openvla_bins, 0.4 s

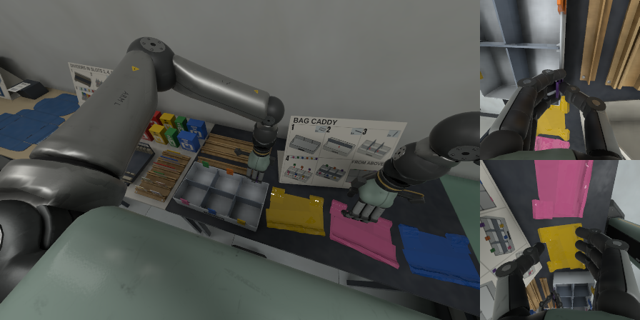R 355 138 504, 0 58 81, -30 78 -55, 50, tips 0 -35 145, 23 33 146, 0 33 146, -23 33 146. L 66 68 662, -5 67 74, 38 -67 64, 0, tips 0 7 144, 23 0 145, 0 -10 147, -23 -4 146. Base. Head 17 54. Camera 1423, 0 -58 -82

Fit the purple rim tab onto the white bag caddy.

128 128 128 128 128 128 101 128 128 128 128 128 128 128 128 128 128 128 128 128 128 130 128 128 128 0 128 129 129 128 128 128 128 128 128 128 128 128 128 128 128 128 128
